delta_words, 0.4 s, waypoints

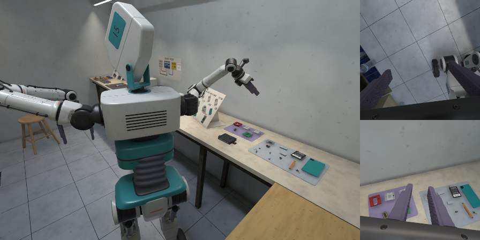R 477 289 1061, 73 64 21, 28 1 -96, 34. L -562 531 850, 0 100 0, 93 0 37, 128. Base. Camera 1446, 1 42 91, 100 -2 0

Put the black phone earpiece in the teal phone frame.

R left 2 away 2 tipaway 0 L left 1 down 1 near 1 tipaway 0 B487501462
